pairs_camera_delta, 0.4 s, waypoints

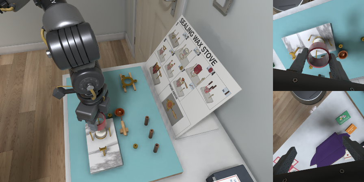R -60 299 142, -4 63 78, 28 -74 61, 110. L -124 90 584, -4 63 78, 25 -75 62, 49. Base. Camera 663, 4 -63 -78

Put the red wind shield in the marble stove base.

R: position x=+0 y=+0 z=+0 rotation rx=+0.1 ry=-0.5 rz=-0.2 | L: position x=-2 y=+21 z=+27 rotation rx=+0.3 ry=+0.0 rz=+0.1 grip=-3
